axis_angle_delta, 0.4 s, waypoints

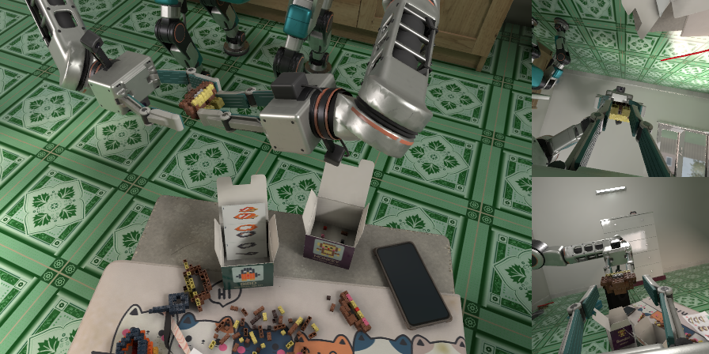R 678 209 304, 11 98 13, 99 -12 0, 86. L 683 260 314, -11 -92 -37, 99 -12 0, 34. Camera 1101 532 748, -58 -27 -77, -42 91 -1

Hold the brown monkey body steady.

right position: 0.3 1.9 0.3; rotation: -0.59 0.23 -0.77 0.3
left position: 0.1 0.1 0.0; gripper: 3.2
